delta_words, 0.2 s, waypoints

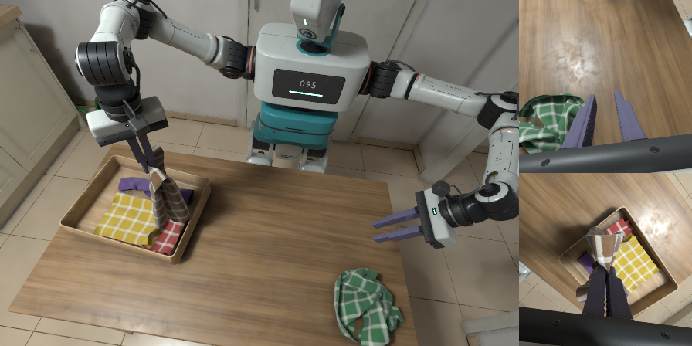R -230 500 380, -1 100 0, -87 -1 -49, 4. L 357 640 292, -56 82 10, 17 0 98, 30. Base. Camera 800, 5 80 59, 100 -6 0

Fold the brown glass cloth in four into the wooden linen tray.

R left 29 down 1 away 3 cw 7 tipleft 1 close 1 L right 0 B500500500
